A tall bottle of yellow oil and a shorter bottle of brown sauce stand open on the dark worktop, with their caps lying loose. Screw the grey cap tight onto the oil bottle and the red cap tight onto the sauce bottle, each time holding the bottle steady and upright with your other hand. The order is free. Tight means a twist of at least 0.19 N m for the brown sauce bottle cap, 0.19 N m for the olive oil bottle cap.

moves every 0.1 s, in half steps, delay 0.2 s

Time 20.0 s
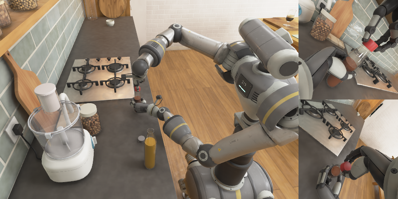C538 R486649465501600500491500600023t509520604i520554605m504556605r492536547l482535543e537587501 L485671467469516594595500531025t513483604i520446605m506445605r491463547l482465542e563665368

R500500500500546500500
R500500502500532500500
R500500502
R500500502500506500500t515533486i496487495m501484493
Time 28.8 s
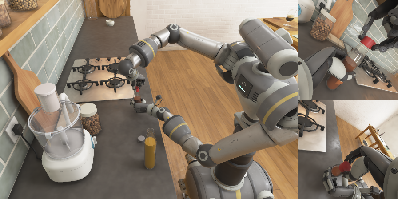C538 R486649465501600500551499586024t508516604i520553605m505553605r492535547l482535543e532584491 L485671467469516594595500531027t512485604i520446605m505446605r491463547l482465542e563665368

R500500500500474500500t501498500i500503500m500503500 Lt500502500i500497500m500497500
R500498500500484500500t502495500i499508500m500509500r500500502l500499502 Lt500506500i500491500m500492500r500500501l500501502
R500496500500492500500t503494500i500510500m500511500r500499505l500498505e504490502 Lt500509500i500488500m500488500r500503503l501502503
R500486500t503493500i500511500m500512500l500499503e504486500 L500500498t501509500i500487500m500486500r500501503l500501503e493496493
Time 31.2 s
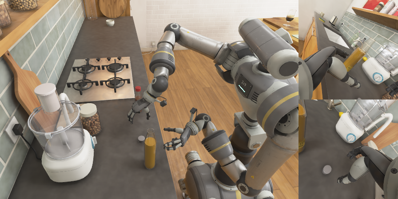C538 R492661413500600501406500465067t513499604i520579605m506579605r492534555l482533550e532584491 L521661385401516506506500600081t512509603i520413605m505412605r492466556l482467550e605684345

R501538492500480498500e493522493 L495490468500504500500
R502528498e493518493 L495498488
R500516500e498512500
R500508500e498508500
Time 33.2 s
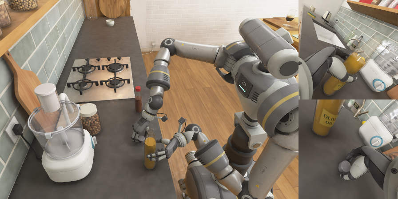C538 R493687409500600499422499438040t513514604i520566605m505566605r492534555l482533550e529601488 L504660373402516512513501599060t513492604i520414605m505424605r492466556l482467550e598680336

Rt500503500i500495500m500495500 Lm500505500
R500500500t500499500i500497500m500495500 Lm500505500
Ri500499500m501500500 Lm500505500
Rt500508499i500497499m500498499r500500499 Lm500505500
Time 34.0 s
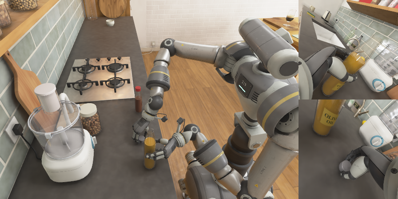C538 R493687409500600500422499438030t513517604i520559605m505559605r492534555l482533549e529601488 L503660373402516512513501599056t512492604i520413605m505434606r492466555l482467550e597680336

R507406483500472500500r500500498e511440511 Lt501484498l501500498e496498496
R510394477500462500500r500500498l501500498e515432507 Lt500485497i500505500m500512497r500500498l501500498
R510388473500458500500e516426499 Li500503500m500513497r500500498
R512394473502456500500r500500498l500501498e513438493 Li500503500m500514497r500500498l500500498
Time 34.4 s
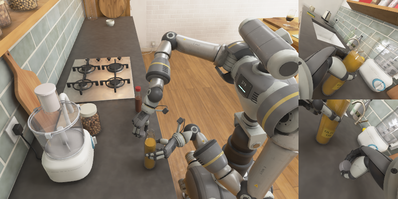C538 R494672407500600499430499428029t513518604i520559605m505559605r492534552l482533547e530591490 L503660374402516512513501599046t513486604i519422607m505433605r492466553l482467548e597681336

R512392471502454500500 Lt500486497r500500498l500500498
R511392469500452500500 Lr500500498
R514396459500444500500r500501498l500501498
R519408442500434498500 Lr500499498l500499499
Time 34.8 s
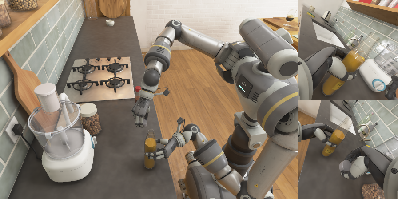C538 R496648400499600500457500410029t513518604i520559605m506559605r492533550l482534545e533578490 L503660373402516512513501599043t514485604i519426607m506434605r492467550l482467545e597680336

R523426422500424498500e468518429
R525448414500420500500e463518401
R523466422500430500500r499501499e471518402
R517480438500446500500 Lr500499499l500499499
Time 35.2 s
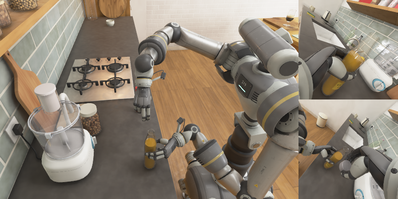C538 R500628388500600500504500400029t513518604i520559605m506559605r492534548l482535543e529581482 L503660374402516512513501599043t513485604i519426607m506434605r492466548l482466544e597680336

R509488463500468502500
R504496482500484502500
hold
hold
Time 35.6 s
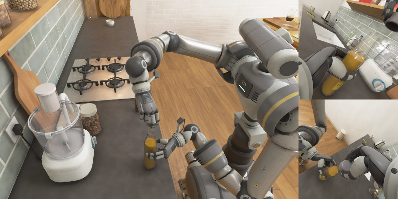C538 R504623375500600500543500410029t513518604i520559605m506559605r491535547l482535543e525584464 L503660373402516512513501599042t513485604i519426607m506434605r492465547l482465543e597680336

hold
hold
R500500500
hold
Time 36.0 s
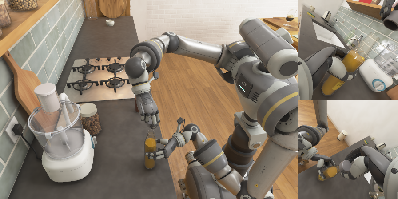C538 R504622374499600500546500411029t513518604i520559605m506559605r491535547l482535543e525584463 L503660373402516512513501599042t513485604i519426607m506434605r492465547l482465543e597680336

hold
Lt500482496i500503500m499516496r499499500
Lt500481496
Lt500480495i500504499m499517495
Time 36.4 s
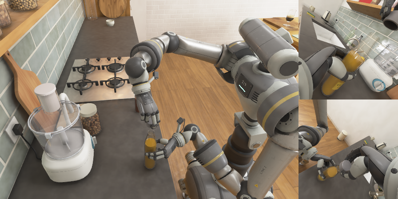C538 R504622374499600500545500411029t513518604i520559605m506559605r491535547l482535543e525584463 L503660374402516512513501599042t513485604i519426607m506434605r492465547l482465543e597680336

Lm499518495
hold
Lt500479495i500502500m500520494
hold
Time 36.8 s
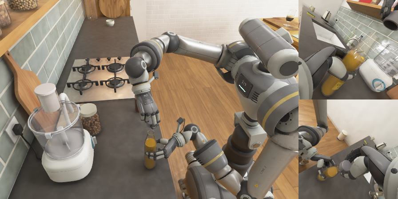C538 R504622374499600500545500411029t513518604i520559605m506559605r491535547l482535543e525584463 L503660374402516512513501599039t514484604i519431607m505434606r491464547l482465543e597680336

hold
R502508496
R503518492
R503524490
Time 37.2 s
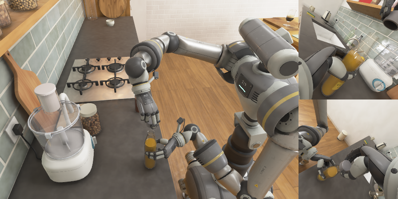C538 R504622374499600500545500411029t513518604i520559605m506559605r491535547l482535543e525584463 L503660374402516512513501599039t514484604i519431606m506434606r491464547l482465543e597680336

R503524492
R501522494500496500500
R500518498500490500500
R500512500500478500500
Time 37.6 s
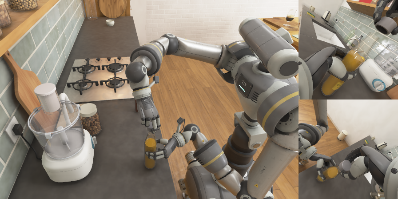C538 R504627372499600500545500411029t513518604i520559605m506559605r491535547l482535543e524586462 L503660373402516512513501599039t514484604i519431607m506434606r491464547l482465543e597680336

R502510500500468498500e496512474
R500508498500456500500e497514460
R500506498500448500500e500514452
R500506500500446500500 Lt499479495
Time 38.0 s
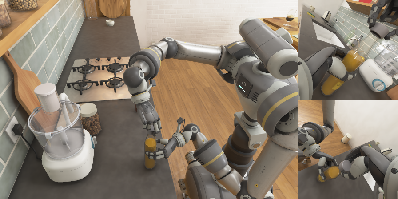C538 R505630372500600500558500419029t513518604i520559605m506559605r491535547l482535543e523590458 L503660374402516512513501599039t514484604i519431607m506434606r491464547l482465543e597680336

R502506500500446500500
R500506500500456500500
R500506500502468500500
R500506500502484500500
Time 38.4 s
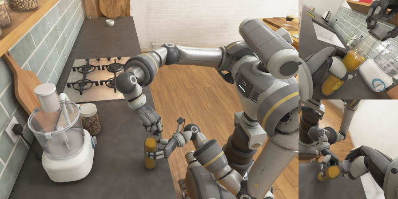C538 R505631372500600499585500448029t513518604i520559605m506559605r491535547l482535543e523593447 L503660374402516512513501599039t513484604i519432607m506434606r491464547l482465543e597680336

hold
R498506500
Li501500500m498519494
R500506500500500500500
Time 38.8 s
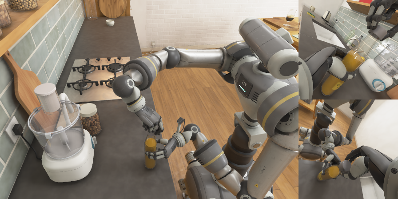C538 R505631372500600499592500461028t513518604i520559605m506559605r491535547l482535543e524593442 L503660374402516512513501599039t513484604i519432607m506434606r491464547l482465543e597680336

hold
hold
R498500500500506500500
R498496500500512500500
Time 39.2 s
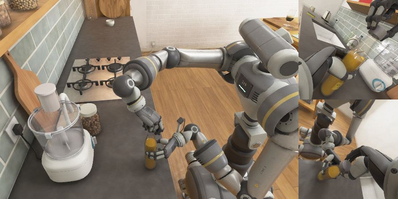C538 R505631372500600499592500461028t513518604i520559605m506559605r491535547l482535543e524593443 L503660374402516512513501599039t513484604i520431607m505434606r491464547l482465543e597680336

R498492500500534500500e497486534
R498492502500554500500e495482557
R500494502500560500500e497486562
R500498500500554500500
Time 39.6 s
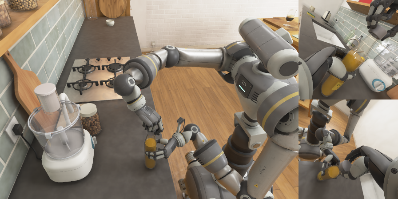C538 R505630372500600500587500451029t513518604i520559605m506559605r491535547l482535543e523592446 L503660373402516512513501599039t513484604i520431607m505434606r491464547l482465543e597680336

R500498500500532500500
R500500500500512500500
hold
hold
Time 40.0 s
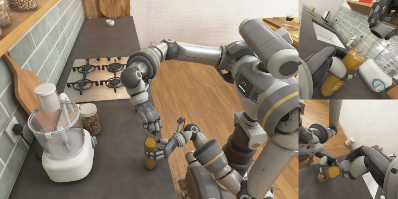C538 R505629372500600500564500423029t513518604i520559605m506559605r491535547l482535543e523590457 L503660374402516512513501599039t513484604i520431607m505434606r491464547l482465543e597680336

hold
R498502500
R498506498
R500508498500496500500
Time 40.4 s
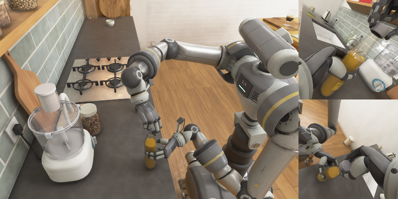C538 R505629372500600500563500422029t513518604i520559605m506559605r491535547l482535543e523590457 L503660374402516512513501599039t513484604i520431607m505434606r491464547l482465543e597680336

R500508500500492500500
R500506500500486500500
R500504498500482500500
R500504498500478500500
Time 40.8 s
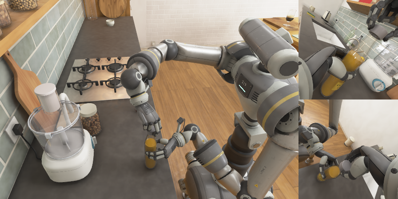C538 R504631372500600500565500424029t513518604i520559605m506559605r491535547l482535543e523591456 L503660374402516512513501599039t513484604i520431607m505434606r491464547l482465543e597680336

R500504498500478500500
R500504498500478500500e500500474
R500504500500478500500
R500504500500478500500
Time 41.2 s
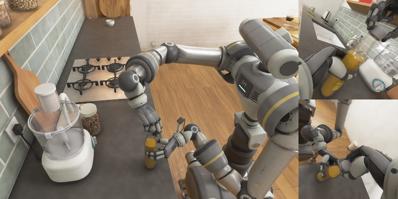C538 R504631372500600499576500435028t513518604i520559605m506559605r491535547l482535543e523592452 L503660374402516512513501599039t513484604i520431606m505434606r491464547l482465543e597680336

R500504502502476500500 Lt498479494i499501500m500519494
R500502500502476500500
R500502500500478500500
R500502500500484500500
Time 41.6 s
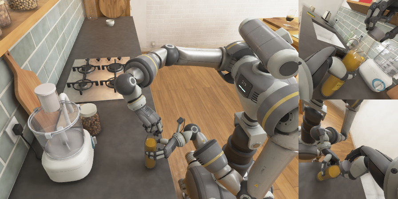C538 R505632372500600499586500448028t513518604i520559605m506559605r491535547l482535543e523593447 L503660374402516512513501599039t513484604i520431606m505435606r491464547l482465543e597680336

R500502500500488500500
hold
hold
hold
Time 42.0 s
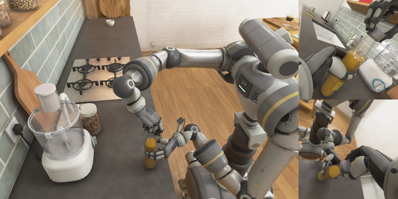C538 R505632372500600499592500460028t513518604i520559605m506559605r491535547l482535543e524594443 L503660374402516512513501599039t513484604i519431606m505434606r491464547l482465543e597680336

R498504500t500518495m500492498r500501500
R498508500500502500500
R500510500500514500500
R500510500500532500500e495496537
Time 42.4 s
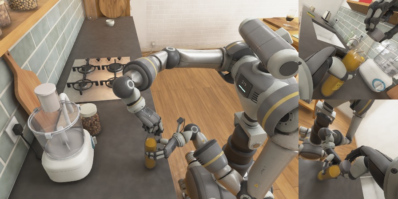C538 R505632372500600499592500461029t513518604i520559605m506559605r491535547l482535543e524594443 L503660374402516512513501599039t513484604i519431606m505434606r491464547l482465543e597680336

R498508502500558500500e495490563
R498504502500580500500e497484581
R500504500500592500500t504517496
R500504500500596500500e509464578
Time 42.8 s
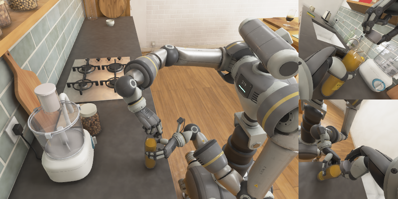C538 R504634372499600500580500440028t510518604i520559605m506560605r491536547l482535543e523593450 L503660374402516512513501599039t513484604i519431606m505434606r491464547l482465543e597680336

R498504500498596498500
R500504500498594498500e524422542
R500504500498588500500
R500504498500580500500
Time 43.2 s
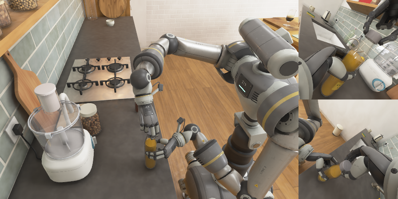C538 R504634372499600500523500403028t511518604i520559605m506560605r491536547l482535543e525586466 L503660374402516513513501599039t513484604i519431606m505435606r491464547l482465543e597680336

R500504498500574498500
R500502500500570498500t505517496m499490497
R500502500500566500500e545420446
R500502500500564500500e521466462
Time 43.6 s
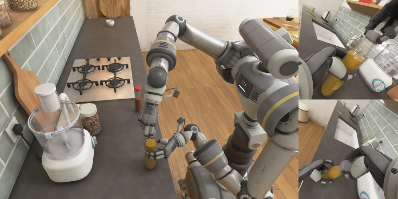C538 R504634372500600500463500407028t511518604i520559605m506560605r491536547l482535543e532564465 L503660374402516512513501599039t513484604i519431606m505435606r491464547l482465543e597680336

R498504500500570500500e494508480
R496504500498584500500e475538484 Lt498479495m500518494
R498502498498594500500e469548471
R500502498500598498500
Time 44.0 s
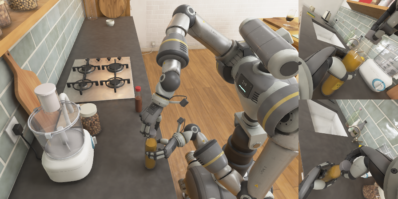C538 R504634372500600500423500436028t513518604i520559605m505559605r491536547l482535543e537556457 L503660374402516512513501599039t512484604i519431606m505435606r491464547l482465543e597680336

R500502498500598498500
R502502498500598500500
R502502498500598500500e501526424
R502502498500598498500e481566439
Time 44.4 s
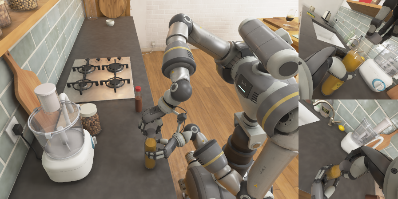C538 R504634372500600499400500501028t513518604i520559605m505559605r491536547l482535543e534561446 L503660373402516512513501599039t512484604i519431606m506435606r491464547l482465543e597680336

R502502500500598498500e472592450
R500502500500596498500e476598454
R502502500500586496500
R504502500500564496500
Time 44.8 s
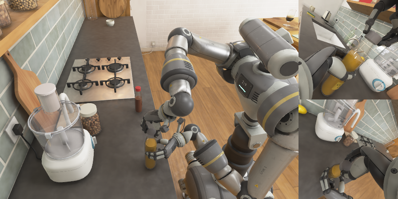C538 R504634372499600499426499567028t513518604i520559605m505559605r491536547l482535543e531573433 L503660373402516513513501599039t512484604i519431606m506434606r491464547l482465543e597680336

R502502500500538498500
R502502500500516498500t501518496m500492498
hold
hold
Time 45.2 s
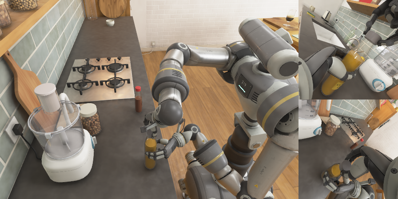C538 R504634372499600500465500594028t514518604i520559605m505559605r491536547l482535543e530582426 L503660373402516512513501599039t512484604i519431606m506434606r491464547l482465543e597680336

R500502498498500500500
hold
hold
R500502500500498500500t500510498i499495499m500495499
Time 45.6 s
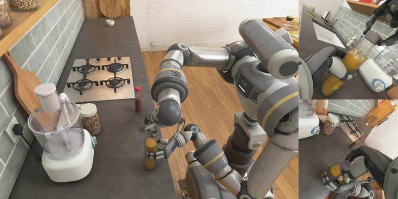C538 R504634372499600500467500594028t513518604i520559605m506559605r491536547l482535543e531583426 L503660373402516512513501599039t512484604i519431606m506434606r491464547l482465543e597680336

R500502500500494500500t500501500i500499500m500499500
R500502498500490500500t500499500i500501500m500501500
R500502498500486498500 Lt499479495m499519494
R498500500500480498500t500499500i500501500m500501500
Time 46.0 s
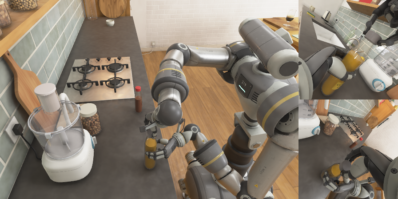C538 R504634372499600500465500594030t513517605i520559605m506559605r491536547l482535543e530582426 L503660373402516512513501599039t512484604i519431606m506434606r491464547l482465543e597680336

R498498500500472500500i500501500m500501500
R500500500500454500500t500496500i500504500m500504500e489502533
R500500500500434500500t499494500i500506500m500508500r500500503l500499503
R498500502500416500500t499496500r500499503e489480559
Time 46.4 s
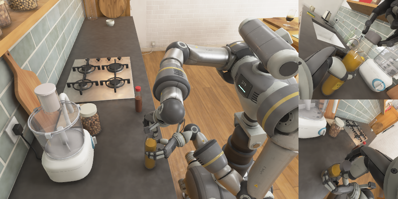C538 R504634372500600500452500588033t514516605i520561605m506561605r491536547l482535543e530581428 L503660374402516512513501599039t512484604i519431606m506434606r491464547l482465543e597680336

R498498502500406500500m500503500r500498506l501498505
R500498500500404500500l500500503
R500500500500410500500r500500503l500500502
R500500500500428500500i499501500r500500502l500500501
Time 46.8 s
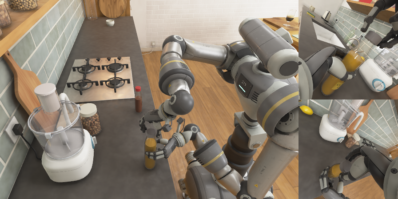C538 R504634372500600500411500545044t513511605i520567605m506568605r492535551l482534546e527579440 L503660374402516512513501599039t512484604i519431606m506435606r491464547l482465543e597680336

R500500500500452500500r500500502l500500501
R500500498500476500500i500501500l500500501 Lt500479495
hold
hold
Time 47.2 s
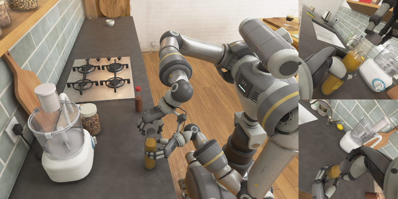C538 R504634372500600500400500493044t513511605i520567605m506568605r492534554l482534548e526580453 L503660374402516512513501599039t512484604i519431606m506435606r491464547l482465543e597680336

R500502500500492500500t500502500i500498500m500498500l501499501
R500502502500484500500t500505500i500495500m500495500
R498502502500482500500t500505500m500495500
R500502502500484500500t500505500i500495500m500495500
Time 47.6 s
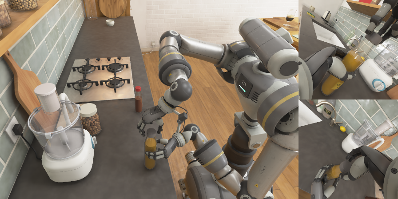C538 R504634372500600500401500487044t513511605i520567605m506568605r492534555l482533549e525580455 L503660374402516512513501599039t512484604i519431606m506435606r491464547l482465543e597680336

R500500500500490500500t500504500i500495500m500495500
Rt500504500i500495500m500495500
R500500500500502500500t500499500i500498500m500494500
R500500500500508500500t500506499i499498500m500498499
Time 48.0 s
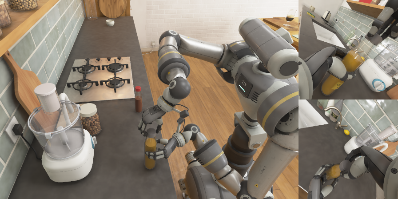C538 R504634372499600500403499476033t513516605i520561605m506561605r492534555l482533550e525581458 L503660374402516512513501599039t512484604i519431606m506435606r491464547l482465543e597680336

R500500500500530500500t501516497i499494499m499494498r500500498l500500498 Lt501479495
R500502500500556498500t502525493i499490498m499491496e504490451
R500502498500580498500t503525492i499489497m499489495r500500497l501500498
R500500500500594500500t503525492i499487496m500486495l501500498
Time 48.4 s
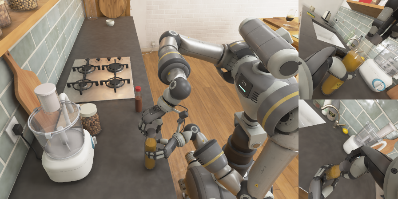C538 R504634373500600500401500486030t512517605i520560605m505560606r492534555l482533549e525581455 L503660374402516512513501599039t512484604i519432607m506435606r491464547l482465543e597680336

R502500500500600500500r500500498e513502419
R502500500500596500500t506524493i498488497r500500498l500500498e517496424
R502500500500576500500t509525493r500500498l500500498
R500500500500552500500t511524492r500500498
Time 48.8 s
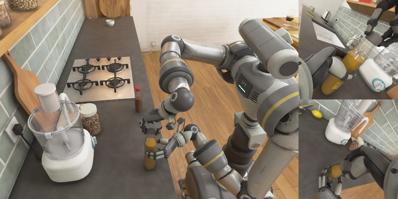C538 R504635373500600499413500550028t508519604i521558605m506561605r492534552l483533547e527580440 L503660374402516513513501599039t512484604i519432607m506435606r491464547l482465543e597680336

R500500502500528500500t513525492r500500498l500501498
hold
Rt515524492r500501498 Lt502478494
hold
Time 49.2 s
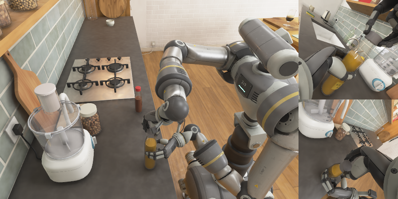C538 R504635373500600500440500580026t506520604i521557605m506559605r492534550l482533545e529582431 L503660374402516513513501599039t513484604i519432607m506435606r491464547l482465543e597680335

R498500500500504500500t516528490i497487496m498484494l500501499 Lt502474493i500503500m498521493
R498500500500512500500t516532487i496485495m498483493r500501499 Lt503471491i500505500m498522491
R500500500500522498500i496484495 Lt503468489i500508499m498525490
R500500500500534498500t516533486 Lt503467489m499525490
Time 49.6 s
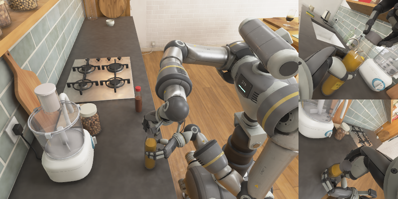C538 R504635373499600500441500581026t507520604i521558605m506559605r492534548l482534543e529582431 L503660374402516513514501599039t513484604i519432607m506435606r491464547l482465543e597680335

R500500500500544500500t516533486r499501499e508506475 Li500506499
R500500500500538500500e510494477
R500500500500528500500t519533486
R500500500500516500500
